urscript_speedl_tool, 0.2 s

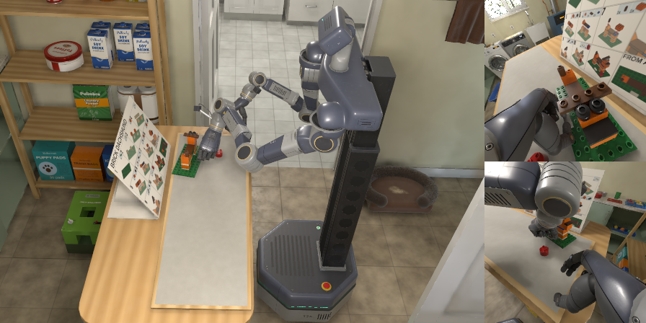R 28 1331 1672, 11 87 -48, -98 0 -22, 42, tips 15 18 124, 24 75 125, 6 75 125, -10 40 66, -22 39 59. L -123 1368 1520, -30 95 6, 18 0 98, 4, tips 18 -32 107, 18 -57 108, 6 -44 74, -10 -40 66, -21 -39 60. Base. Camera 2253, 3 67 74, 100 -4 0

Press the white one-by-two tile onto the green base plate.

speedl(in_tool([0.000, 0.000, 0.000, 0.00, 0.00, 0.00]), a=5) # right
rq_move(144) # right
set_thumb([0.000, 0.000, 0.000]) # right
set_index([0.000, 0.000, 0.000]) # right
set_middle([0.000, 0.000, 0.000]) # right
set_ring([0.000, 0.000, 0.000]) # right
set_little([0.000, 0.000, 0.000]) # right
speedl(in_tool([0.000, 0.000, 0.000, 0.00, 0.00, 0.00]), a=5) # left
rq_move(255) # left
set_thumb([0.001, -0.005, 0.000]) # left
set_index([0.006, 0.015, 0.001]) # left
set_middle([0.000, 0.000, 0.000]) # left
set_ring([0.000, 0.000, 0.000]) # left
set_little([0.000, 0.000, 0.000]) # left
set_base([0.000, 0.000, 0.00])
